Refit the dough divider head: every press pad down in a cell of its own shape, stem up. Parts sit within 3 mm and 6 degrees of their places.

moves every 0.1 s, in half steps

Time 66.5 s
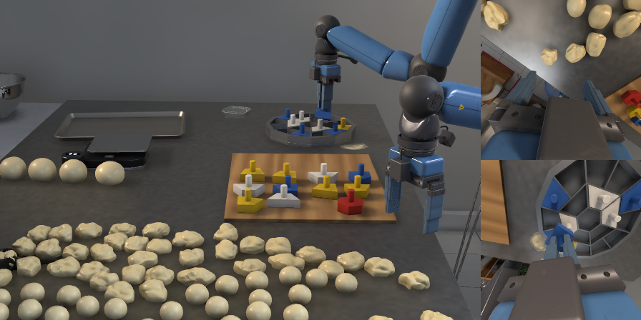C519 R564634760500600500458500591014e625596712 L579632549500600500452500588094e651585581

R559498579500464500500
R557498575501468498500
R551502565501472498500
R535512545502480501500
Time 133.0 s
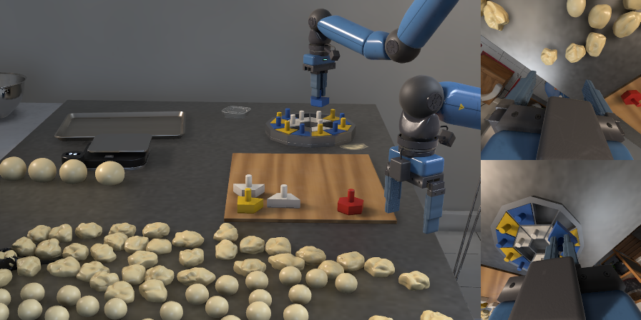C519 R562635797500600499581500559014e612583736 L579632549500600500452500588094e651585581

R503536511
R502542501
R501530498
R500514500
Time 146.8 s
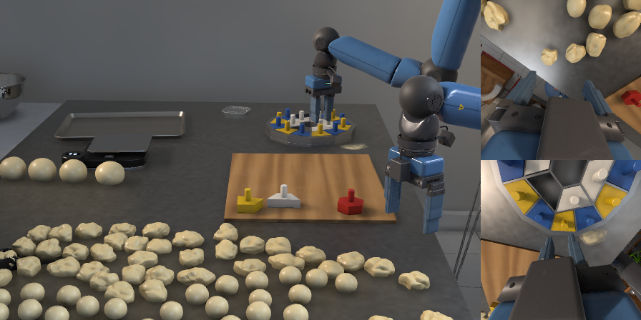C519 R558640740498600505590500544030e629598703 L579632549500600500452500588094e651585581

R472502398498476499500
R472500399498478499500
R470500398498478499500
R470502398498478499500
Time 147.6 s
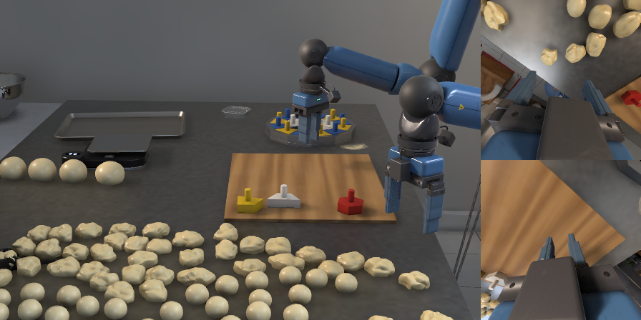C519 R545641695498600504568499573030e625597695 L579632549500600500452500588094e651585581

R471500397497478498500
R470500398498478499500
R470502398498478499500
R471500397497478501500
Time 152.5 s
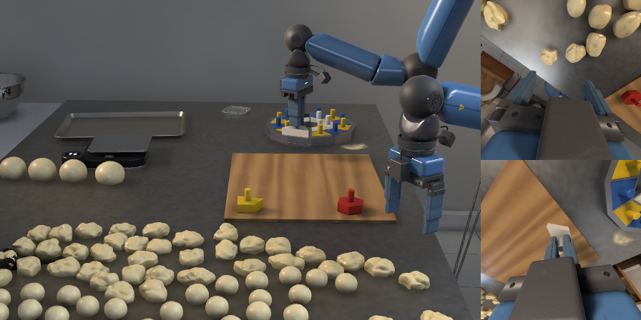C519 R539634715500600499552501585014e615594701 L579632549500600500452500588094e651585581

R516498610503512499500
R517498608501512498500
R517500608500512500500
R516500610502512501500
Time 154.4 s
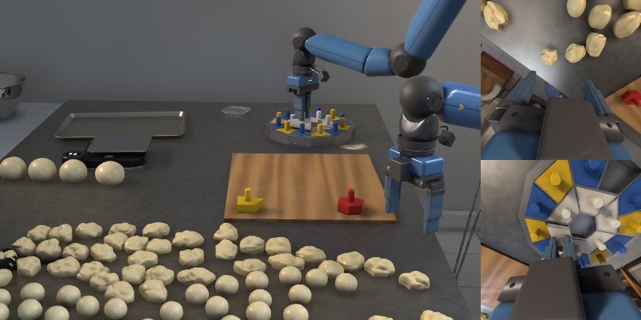C519 R546644764500600500567500574014e612590718 L579632549500600500452500588094e651585581

R498500499
R497504498
R498508499
R500510500
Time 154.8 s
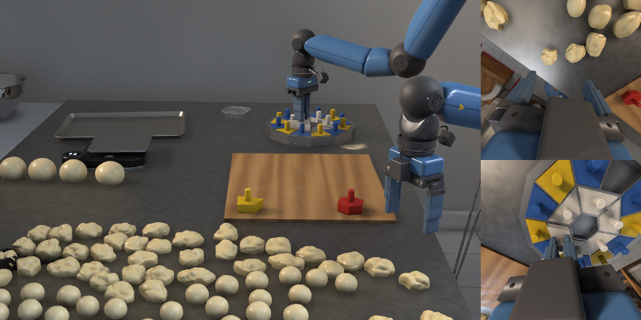C519 R546645764500600500567500574014e612590718 L579632549500600500452500588094e651585581

R502510501
R500510500
R501510498
R501510498
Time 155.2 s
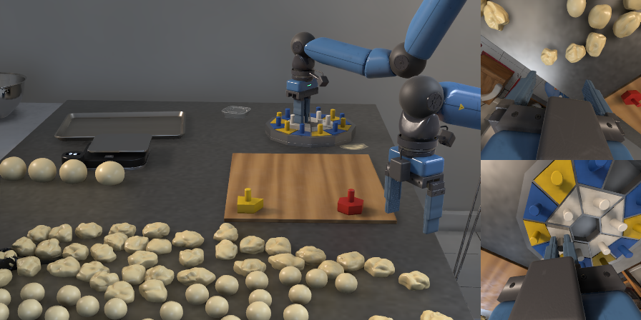C519 R546647763500600500567500574014e612590718 L579632549500600500452500588094e651585581

R500510500
R500510500500500500516
R500506500
R500504500
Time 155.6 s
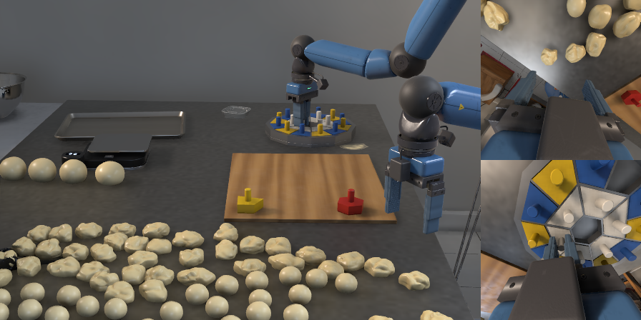C519 R546649763500600500567500574025e612590718 L579632549500600500452500588094e651585581

hold
hold
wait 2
R502470501
R502444497
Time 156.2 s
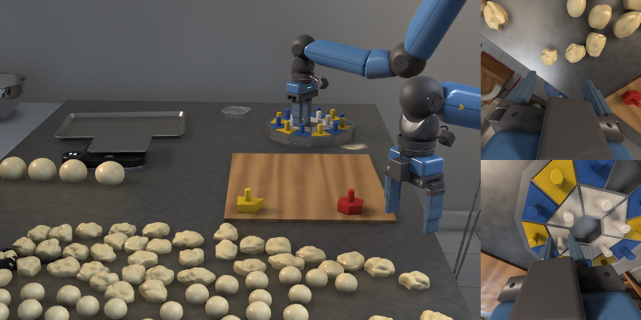C519 R546647764500600500567500574030e612590718 L579632549500600500452500588094e651585581

R504450472
R507472442498498499500
R510490416500496500500
R511498398500494500500
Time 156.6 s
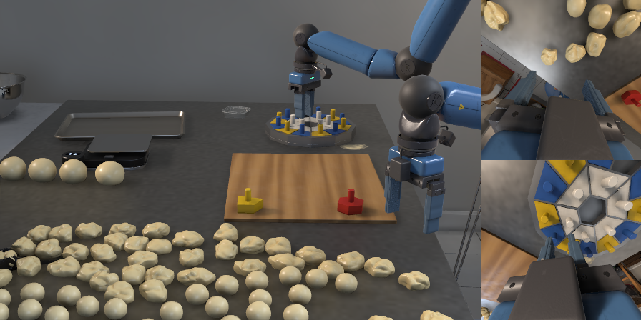C519 R547640752500600500566500575030e616593712 L579632549500600500452500588094e651585581

R512502392
R514502393498496499500
R515502391498496499500
R512500392500496500500
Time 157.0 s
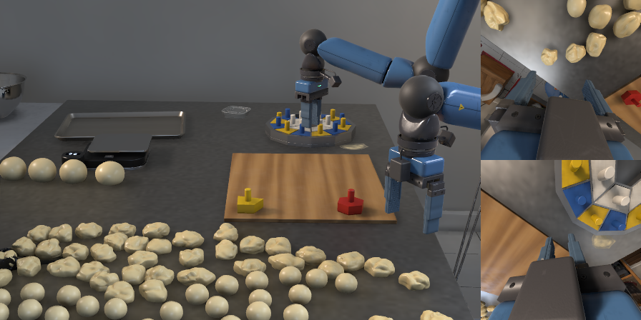C519 R550640728500600500563500577030e625597703 L579632549500600500452500588094e651585581

R512502392500494500500
R512502392
R512502392498496499500
R512502392497494501500
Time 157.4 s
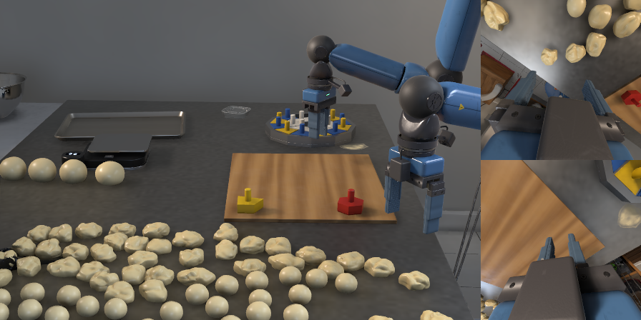C519 R553640704500600501561499580030e631598697 L579632549500600500452500588094e651585581

R512502392
R512500392498496499500
R512502392498496499500
R510502391498496499500
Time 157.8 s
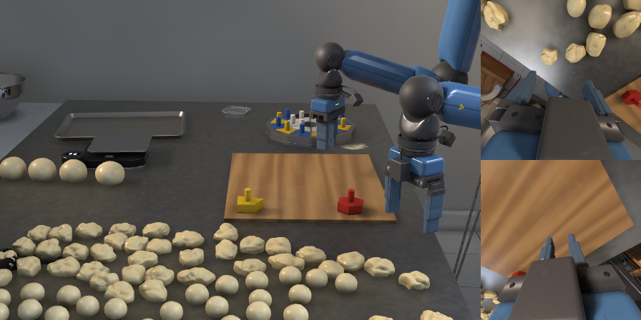C519 R556641680500600500558500581030e633599694 L579632549500600500452500588094e651585581

R510502391498494499500
R511500389
R511500389497496501500
R510502391497494501500
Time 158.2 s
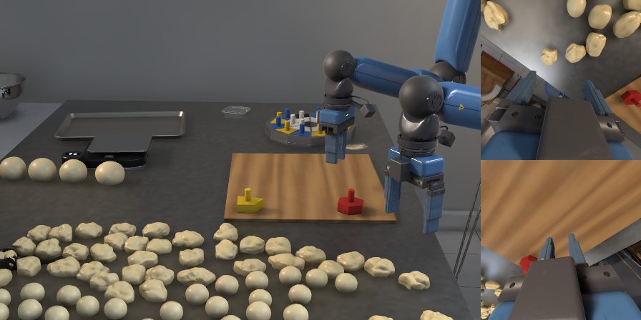C519 R559641656500600500555500584030e630598689 L579632549500600500452500588094e651585581

R510502391
R510500391500496500500
R511500389500496500500
R511500394498496499500
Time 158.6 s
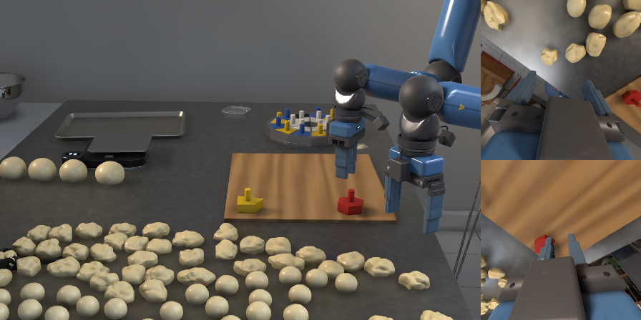C519 R562641632500600501552499585030e624596680 L579632549500600500452500588094e651585581

R507500417498496499500
R505500446
R503500474
hold
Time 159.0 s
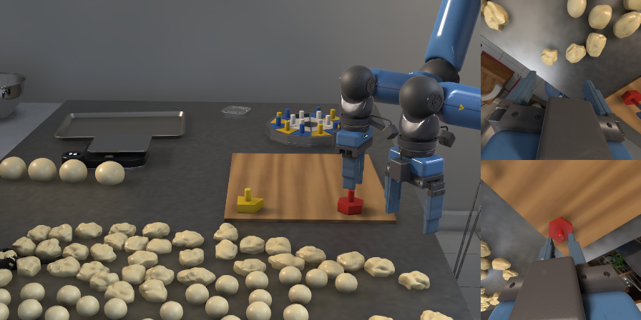C519 R563642619501600501551499586030e621593673 L579632548500600500452500588094e651585581

hold
hold
R496516500499498502500
R495534502
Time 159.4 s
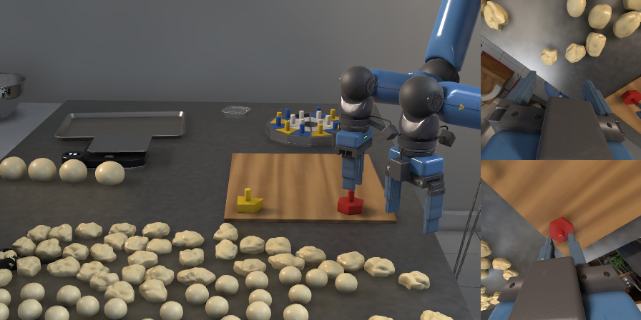C519 R563643619500600500550500587030e621593674 L579632549500600500452500588094e651585581

R496536503
R499526502500502500477
R500516500
hold
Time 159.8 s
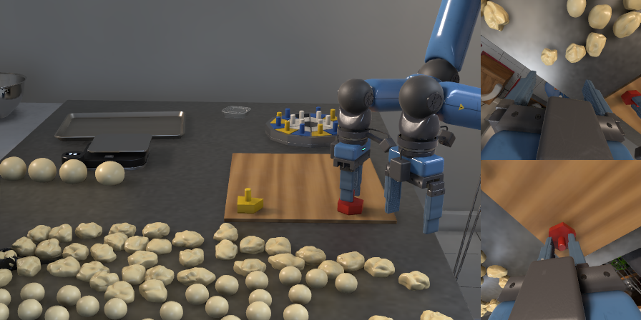C519 R562649619500600500551500586030e621593674 L579632549500600500452500588094e651585581

R501502498
hold
hold
hold
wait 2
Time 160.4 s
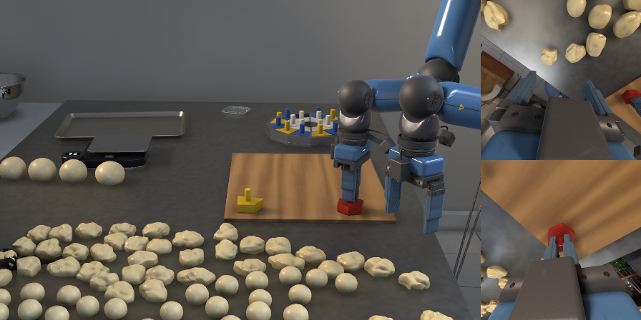C519 R562650619500600500551500586014e621593674 L579632549500600500452500588094e651585581

R502472501
R501444503
R499434511
R499438527500498500500
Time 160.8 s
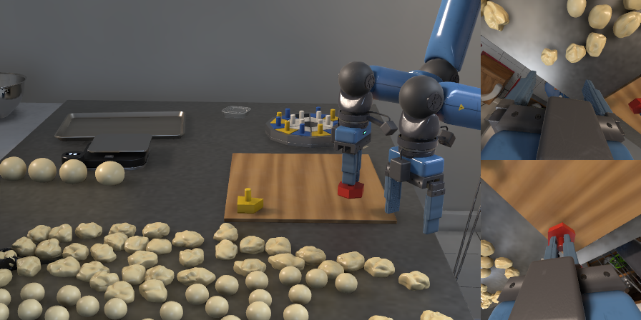C519 R562638621500600500550501586014e621593674 L579632548500600500452500588094e651585581

R497456558500496500500
R496478589500496500500
R494494604500496500500
R493500606
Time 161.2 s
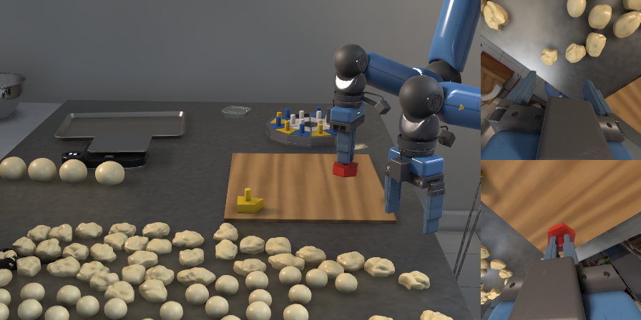C519 R561634640500600499548501588014e625596682 L579632549500600500452500588094e651585581

R493500606503496499500
R495500607
R496500605500496500500
R494500604500494500500
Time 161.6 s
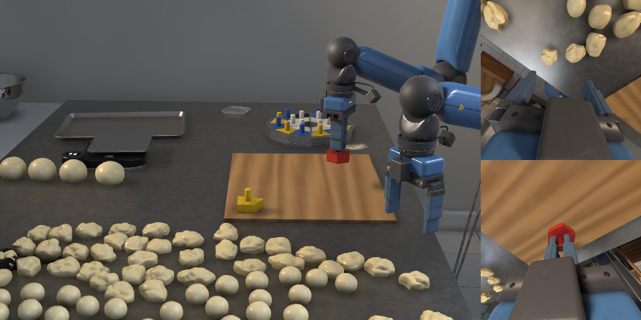C519 R560634663500600498545501589014e631598690 L579632548500600500452500588094e651585581

R493500606
R493500606502496501500
R494502609502496501500
R492502608502496501500
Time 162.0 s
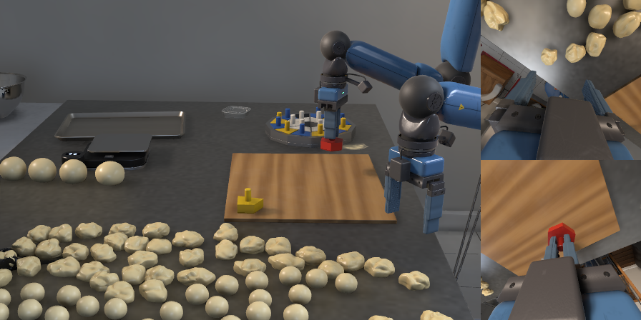C519 R559634687500600498542502591014e635599695 L579632549500600500452500588094e651585581

R493500606503496499500
R493500606503496499500
R492500608502496501500
R492500608502496501500
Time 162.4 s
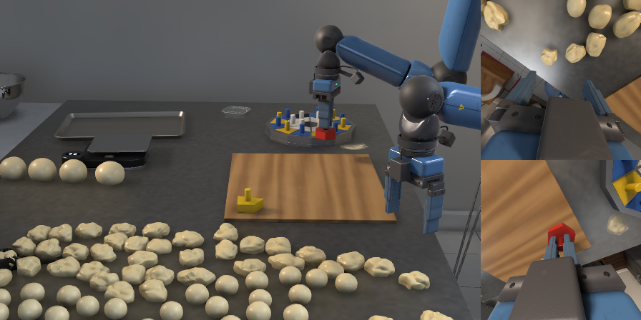C519 R557634710500600499539501592014e633599697 L579632549500600500452500588094e651585581

R492500608502496501500
R494500609502496501500
R492500608503496499500
R493500606503496499500
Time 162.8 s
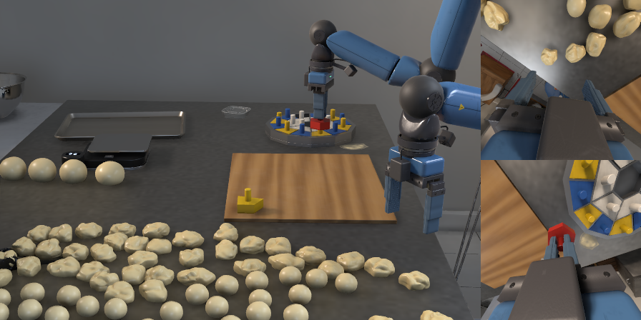C519 R556634734500600499536501593014e628597703 L579632549500600500452500588094e651585581

R492500608500496500500
R494500609500496500500
R494498609503496499500
R493498606503496499500
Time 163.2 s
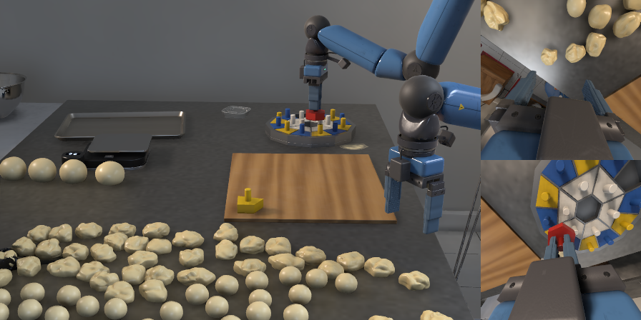C519 R555634758500600499533501594014e620594712 L579632549500600500452500588094e651585581

R493498599502496501500
R494502588502496501500
R498512561
R498522533
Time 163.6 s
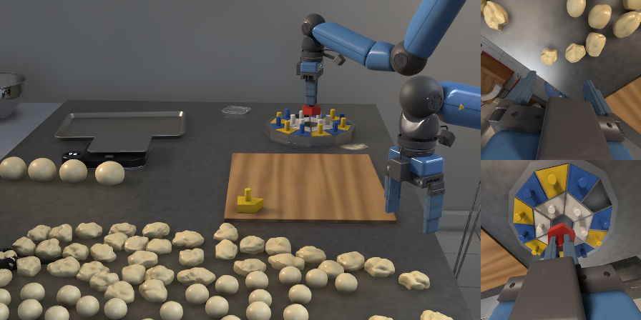C519 R554636774500600499531501595014e614590722 L579632549500600500452500588094e651585581

R498536512
R501540503
R501530498
R501512498
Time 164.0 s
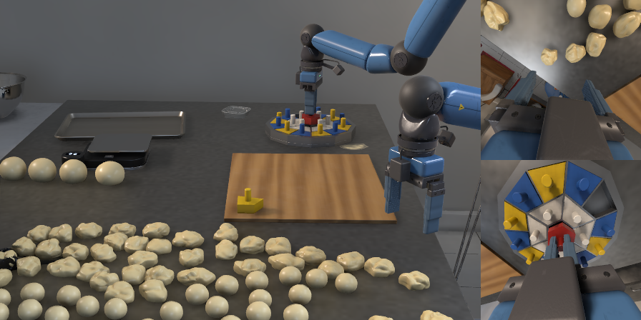C519 R554643775500600500531500595014e614590723 L579632549500600500452500588094e651585581

R500502500
R500500500
hold
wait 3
R499502497
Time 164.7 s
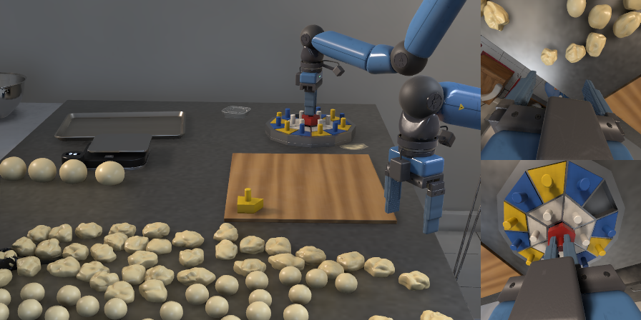C519 R554644775500600500531500595014e614590723 L579632549500600500452500588094e651585581

R499506497
R500508500
R500510500
R500510500
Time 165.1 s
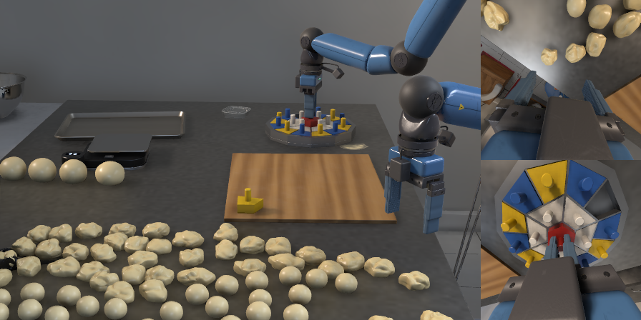C519 R554646775500600500531500595014e614590722 L579632549500600500452500588094e651585581

R500510500
R500510500
R500510500
R500510500
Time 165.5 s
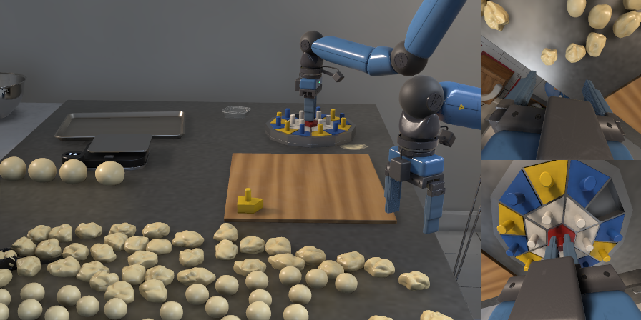C519 R554648775500600500531500595014e614590722 L579632549500600500452500588094e651585581

R500508500500498500516
R500506500
hold
hold
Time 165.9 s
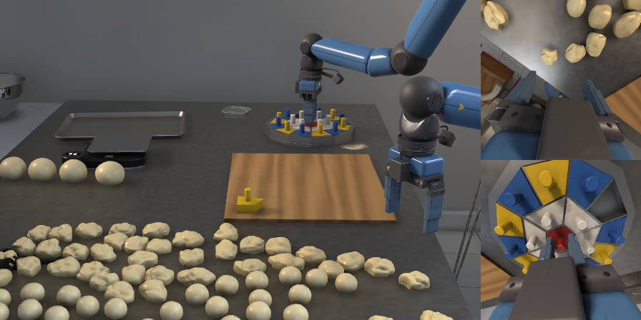C519 R553649775500600500530500595030e614590722 L579632549500600500452500588094e651585581

hold
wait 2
R502470501
R500442496
R491448475499498502500
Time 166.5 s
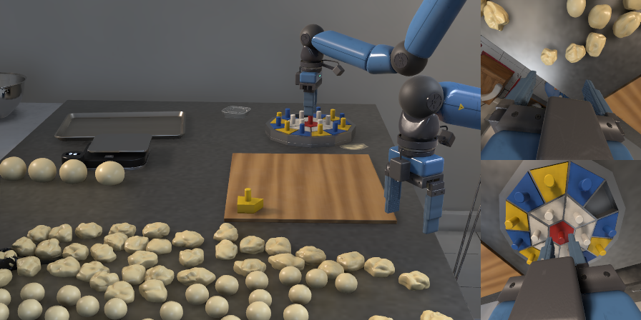C519 R553642774500600500530500595030e614590722 L579632549500600500452500588094e651585581

R484470447499496502500
R477488423500496504500
R471498408502494505500
R469502400502492505500
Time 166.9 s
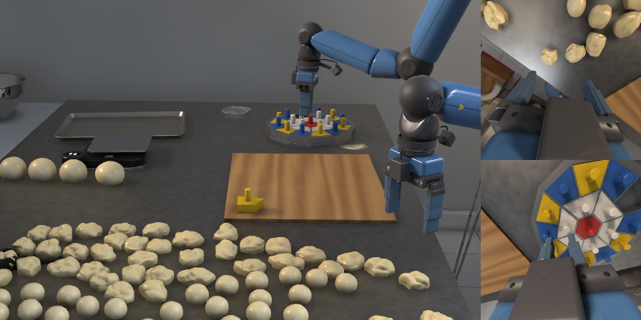C519 R547639756496600501526500597030e616593715 L579632549500600500452500588094e651585581

R469502400500494504500
R470500403499494506500
R470500403499492506500
R468502402499492506500
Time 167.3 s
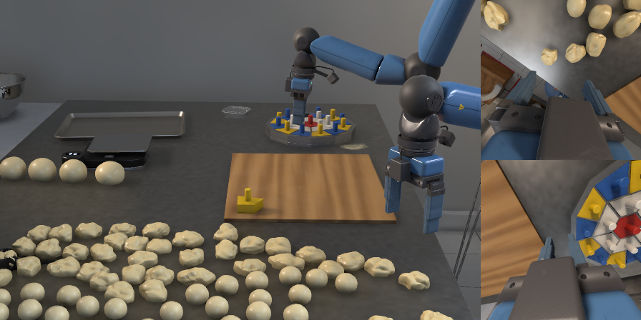C519 R541639734492600500521501598030e619595707 L579632549500600500452500588094e651585581

R469502400499494506500
R469500400500494504500
R468500402502492505500
R468500402501492507500
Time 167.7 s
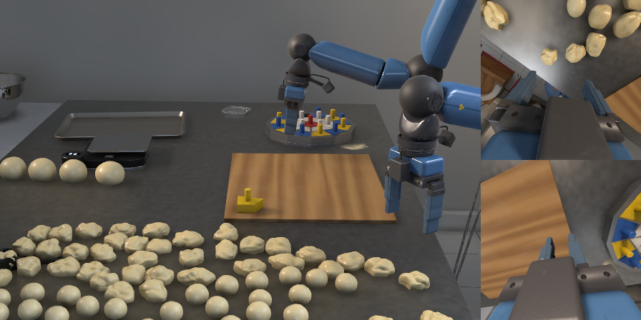C519 R533640712488599501516501599030e619595700 L579632549500600500452500588094e651585581

R470502403499494506500
R470500403499494506500
R468500402499492506500
R468500402499492506500
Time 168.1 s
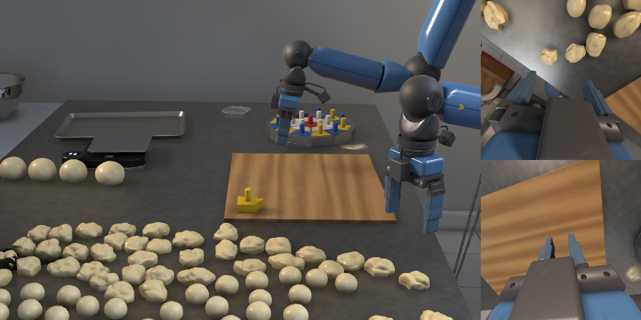C519 R526640690483599500510502599030e616595695 L579632549500600500452500588094e651585581

R468500402500492504500
R468500402500492504500
R471500401501494507500
R471500401501494507500
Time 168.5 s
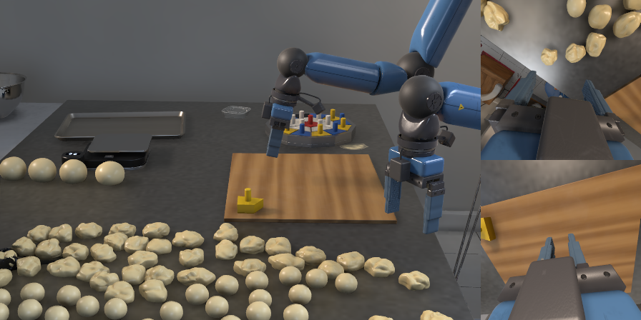C519 R520640667479598500505501600030e610592688 L579632549500600500452500588094e651585581

R468500402499492506500
R468500402499492506500
R470500403500492504500
R471498401500492504500
